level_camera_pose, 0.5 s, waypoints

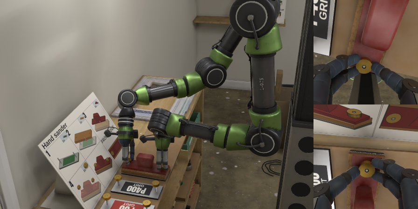R -138 858 1236, 1 100 1, 11 -1 99, 17, tips 0 -17 145, 12 18 147, -12 16 146. L -1 858 1197, -1 100 -1, 11 1 99, 17, tips 0 17 144, 12 -18 146, -12 -17 146. Base. Camera 1781, -1 45 89, 100 3 0
R466715559501600501511499599017t500500500i500500500m500500500 L500715549499600499511501599017t500500500i500500500m500500500 B500500500

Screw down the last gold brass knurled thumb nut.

R465714559500600500572500570019t500498500i500502500m500501500 L500714549500600501573499569019t500502500i500499500m500498500
